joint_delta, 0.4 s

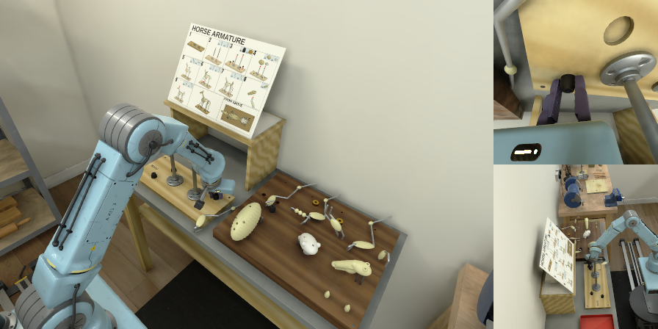R joints 2 33 8 108 -1 30 -41, 592 55 -5, 23 14 -96, -52 86 0, 21. Torso joints 462. Base. Camera 65 -464 714, 64 46 -61, 62 -78 6

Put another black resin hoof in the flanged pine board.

R498503502498498500497480 B500500500
